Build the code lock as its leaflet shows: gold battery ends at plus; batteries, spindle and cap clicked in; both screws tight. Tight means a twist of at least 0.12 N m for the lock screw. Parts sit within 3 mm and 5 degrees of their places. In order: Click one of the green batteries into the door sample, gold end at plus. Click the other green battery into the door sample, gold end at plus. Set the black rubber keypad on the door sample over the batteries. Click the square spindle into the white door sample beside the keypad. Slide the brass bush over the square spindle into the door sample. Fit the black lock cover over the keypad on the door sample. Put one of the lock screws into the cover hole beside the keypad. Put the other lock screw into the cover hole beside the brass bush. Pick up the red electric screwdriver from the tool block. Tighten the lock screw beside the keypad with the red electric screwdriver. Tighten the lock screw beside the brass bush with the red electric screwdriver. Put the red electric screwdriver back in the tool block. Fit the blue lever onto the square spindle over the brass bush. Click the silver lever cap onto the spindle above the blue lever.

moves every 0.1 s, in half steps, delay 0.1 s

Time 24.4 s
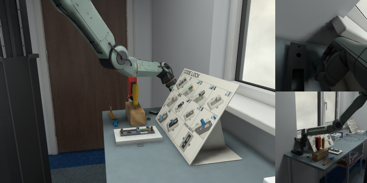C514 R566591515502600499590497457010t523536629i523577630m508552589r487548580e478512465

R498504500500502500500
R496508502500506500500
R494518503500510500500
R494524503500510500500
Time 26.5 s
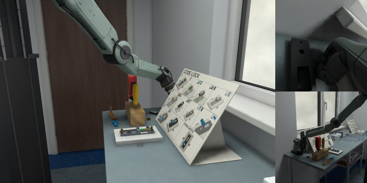C514 R565597516502600498587497451000t522542627i525567629m508551586r487548576e481507470

Rt501504499i501496499m500500496r500500497
Rm500500496r500501497
Rt501505499m500500496r500501497
R500496500i500496499m500500496r500501497
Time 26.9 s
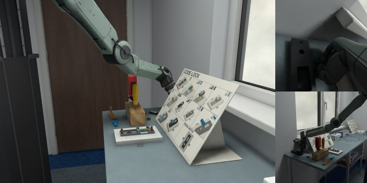C514 R565596516502600498587497451000t522542627i525566629m508552581r487549572e481507470

R500486500m500501497r500501497
R492472505498498502500t501505498i501495498r500501497
R479456512492492505500
R458444522487482509500t501505498i501494497m500502499r500502498
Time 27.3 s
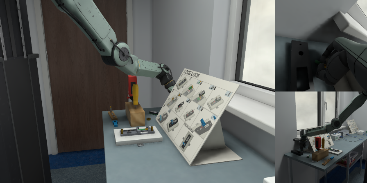C514 R564592517501600497588497453000t522543628i525566630m508552577r486550568e479509469

R435438534481472512500
R422440531479468512500
R421448519483466510500
R424454509487466507500
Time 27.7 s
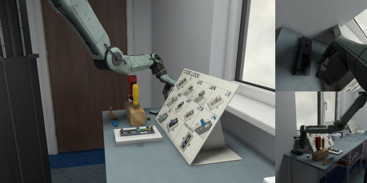C514 R549579522496599484596499472000t522543628i525566630m508554576r486552567e471513468

R433460494492468505500
R444466479496468502500
R447470471498468500500
R454472456500468502500
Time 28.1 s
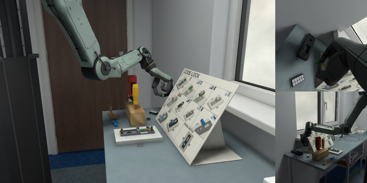C514 R536570520499598478600500497000t522543628i525566630m508554576r486552567e460522459

R464476439504468504500
R471478428506468503500
R480480413509466505500
R487482401511466507500
